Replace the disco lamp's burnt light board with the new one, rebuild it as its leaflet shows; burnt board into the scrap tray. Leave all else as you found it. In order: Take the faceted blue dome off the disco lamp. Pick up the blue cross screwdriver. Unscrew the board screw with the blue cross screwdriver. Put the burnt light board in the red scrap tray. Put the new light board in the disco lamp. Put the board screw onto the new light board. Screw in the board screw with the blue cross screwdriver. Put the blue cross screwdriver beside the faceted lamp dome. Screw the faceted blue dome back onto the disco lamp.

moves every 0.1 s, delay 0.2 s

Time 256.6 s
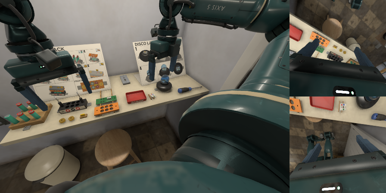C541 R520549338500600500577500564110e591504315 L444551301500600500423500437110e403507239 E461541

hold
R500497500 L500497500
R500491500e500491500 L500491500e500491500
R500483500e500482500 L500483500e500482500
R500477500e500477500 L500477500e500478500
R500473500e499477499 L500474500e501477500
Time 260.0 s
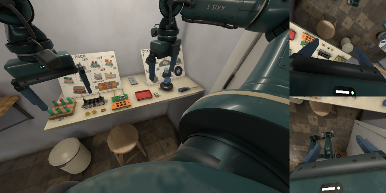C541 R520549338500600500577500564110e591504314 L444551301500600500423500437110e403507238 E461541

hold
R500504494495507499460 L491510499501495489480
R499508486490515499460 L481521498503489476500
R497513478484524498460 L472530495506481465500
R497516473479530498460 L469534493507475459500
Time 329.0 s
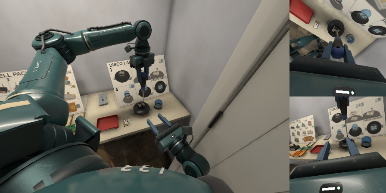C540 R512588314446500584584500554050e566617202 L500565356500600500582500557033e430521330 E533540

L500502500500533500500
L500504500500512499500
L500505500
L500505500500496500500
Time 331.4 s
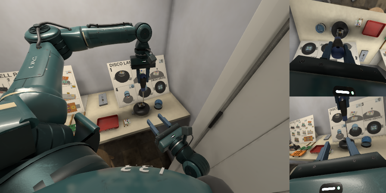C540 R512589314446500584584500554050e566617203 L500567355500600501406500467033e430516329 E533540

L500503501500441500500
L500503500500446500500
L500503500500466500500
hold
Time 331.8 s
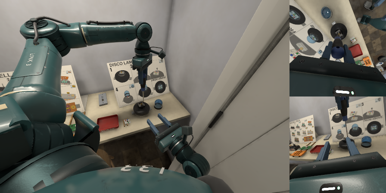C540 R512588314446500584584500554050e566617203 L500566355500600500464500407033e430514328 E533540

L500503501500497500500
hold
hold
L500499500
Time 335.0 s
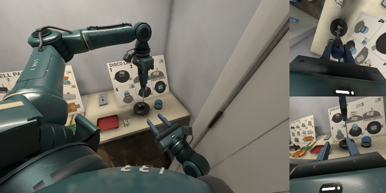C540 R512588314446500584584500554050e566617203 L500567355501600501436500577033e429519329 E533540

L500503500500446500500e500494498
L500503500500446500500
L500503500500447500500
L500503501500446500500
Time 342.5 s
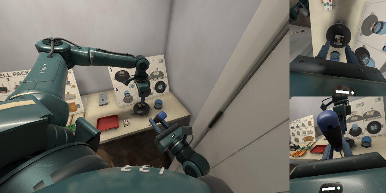C540 R512588314446500584584500554027e566617203 L498598354499600499471500596048e428525330 E533540

L501515500501500500500
L501511499
L500507499
hold
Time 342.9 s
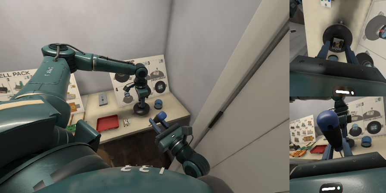C540 R512588314446500584584500554027e566617203 L498606354500600500469500595048e429529331 E533540

hold
hold
L500499500500500500478
hold
hold
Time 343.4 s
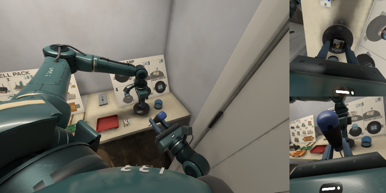C540 R512588314446500584584500554027e566617203 L498608354500600500469500595048e429530332 E533540

hold
hold
hold
L500500500500500500495
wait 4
L500489500
L499477499
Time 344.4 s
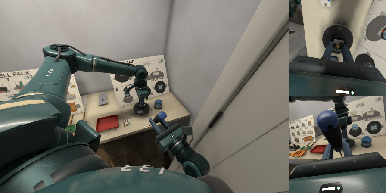C540 R512588314446500584584500554027e566617203 L498607354500600500469500595030e429530332 E533540

L492472495
L482476490
L466490482e466500482
L453504475e455512474
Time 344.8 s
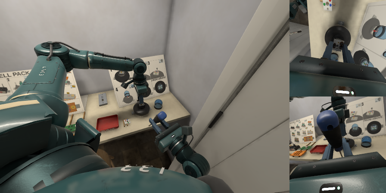C540 R512588314446500584584500554027e566617203 L495598353500600500469500595030e426528330 E533540

L448510471499500500500e449521466
L446511471
L446511470
L448512471
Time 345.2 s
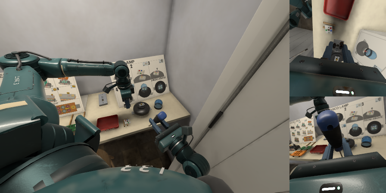C540 R512589314446500584584500554027e566617203 L475599342501600500469500595030e407533318 E533540

L453514475
L462517480
L477521488e490514473
L491522495e497504491
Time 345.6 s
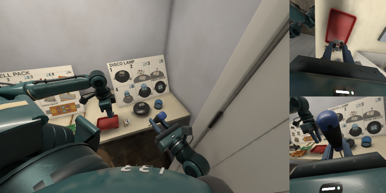C540 R512589314446500584584500554027e566617203 L454605330501600500469500595030e389547296 E533540

L498518500e500494502
L500514500
L500507500
hold
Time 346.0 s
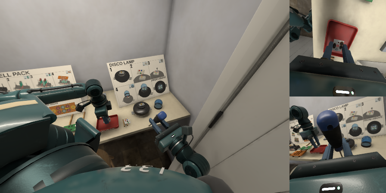C540 R512588314446500584584500554027e566617203 L449613328500600500469500595030e386549289 E533540

hold
L500500500
L500501500
L500506500
L500512500
L500514500e502492506
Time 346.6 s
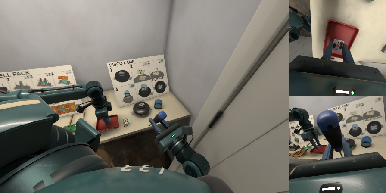C540 R512588314446500584584500554027e566617203 L449615328500600500469500595030e386548289 E533540

L500513500
L500510500
L500507500
hold
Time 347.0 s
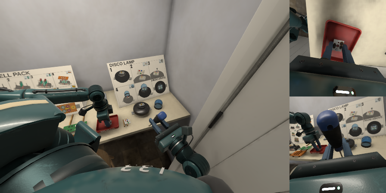C540 R512589314446500584584500554027e566617202 L450621328500600500469500595030e387546291 E533540

hold
hold
L500501500499500500510
L500500500
L499499500
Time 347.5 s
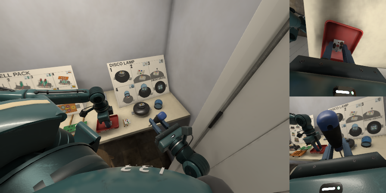C540 R512589314446500584584500554027e566617203 L450622328500600500469500595030e387546292 E533540

L499497500
L500490500
L501481500
L504471500500500501500
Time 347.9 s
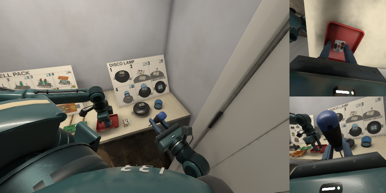C540 R512589314446500584584500554027e566617202 L449621328500600500469500595040e387546292 E533540

L509467501500499503500
L521477503498498507500
L534490505496497512500
L543500508496495515500
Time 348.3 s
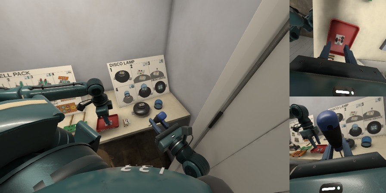C540 R512589314446500584584500554027e566617203 L451610329498600500468500595040e387546292 E533540

L546505508496495516500
L545506507496495515500
L540507505497496513500
L525509503498497509500
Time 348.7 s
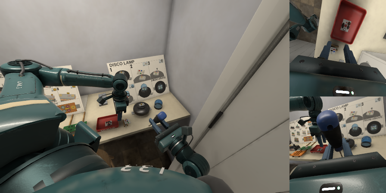C540 R512589314446500584584500554027e566617202 L468609331478597493463498593040e409537320 E533540

L510511501499499504500
L500512499
L497511499
L498506499500500500500
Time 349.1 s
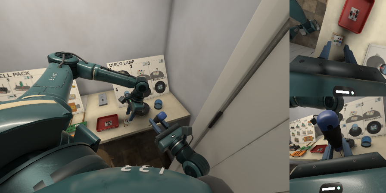C540 R512589314446500584584500554027e566617202 L480612333464593488459496591040e428536332 E533540

hold
hold
hold
L498505500
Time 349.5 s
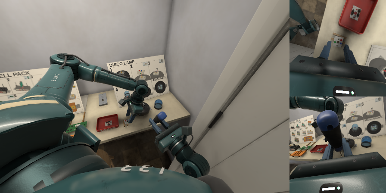C540 R512589314446500584584500554027e566617202 L479615332464593488459496591040e429537332 E533540

L496510499
L495512499
L495511499
L497508499
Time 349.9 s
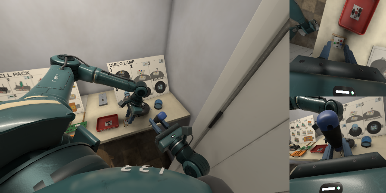C540 R512589314446500584584500554027e566617202 L478618332464593488459496591040e428538332 E533540

L498505499
L499503499
hold
hold
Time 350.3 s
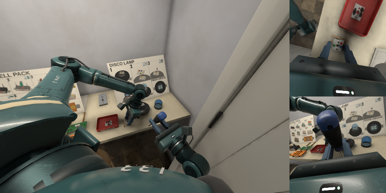C540 R512589314446500584584500554027e566617203 L477621332465593488459496591040e428540332 E533540

L500500500500500500486
hold
hold
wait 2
L500490500499500500495
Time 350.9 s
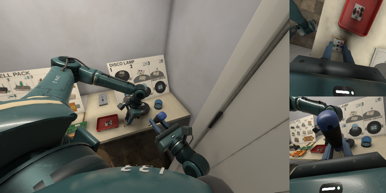C540 R512589314446500584584500554027e566617202 L477621332464593489459495591030e428540332 E533540

L500478500499500499500e494488497
L501466500498500498500
L503459502498500498500
L508460512499501496500
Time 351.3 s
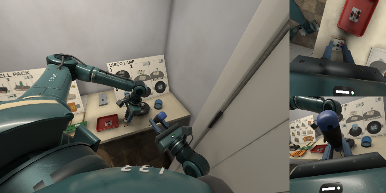C540 R512589314446500584584500554027e566616202 L477615332466593488459497591030e426537331 E533540

L513466524501503493500
L520476535503504489500
L527486541506504486500
L534497537507505483500e507498503
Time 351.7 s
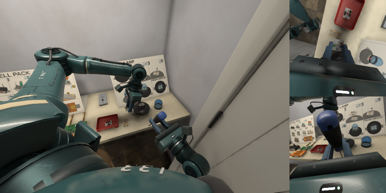C540 R512588314446500584584500554027e566617203 L481598339473596488461500592030e423532329 E533540

L537505527507506483500
L527511516506504487500
L514516507503502493500
L505516502
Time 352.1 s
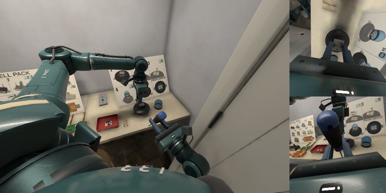C540 R512589314446500584584500554027e566617203 L495598353496600498468500595030e426532331 E533540

L501513500
L500507500
L500502500
hold
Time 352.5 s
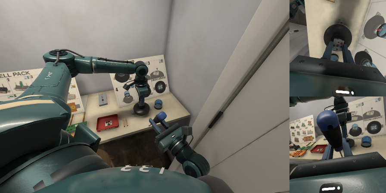C540 R512589314446500584584500554027e566617202 L498604354500600500469500595030e427534331 E533540

hold
L500503500
L500507500
L500508500
L499507500
L500505500
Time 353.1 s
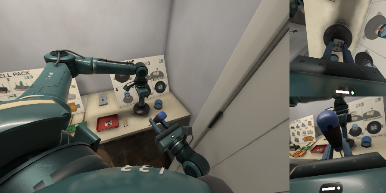C540 R512589314446500584584500554027e566617203 L498605354500600500469500595030e428535331 E533540

L500504500
hold
hold
L500500500500500500510
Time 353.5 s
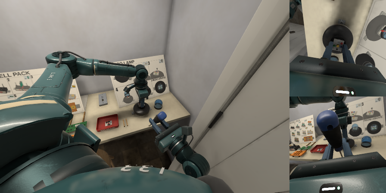C540 R512589314446500584584500554027e566617202 L498608354500600500469500595030e428536332 E533540

L500500500500500500508
hold
hold
hold
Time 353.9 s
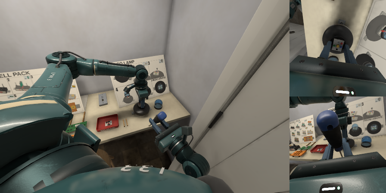C540 R512589314446500584584500554027e566617202 L498608354500600500469500595038e428536332 E533540

L500499500
L500497500
L500489500
L499481499
L492477495
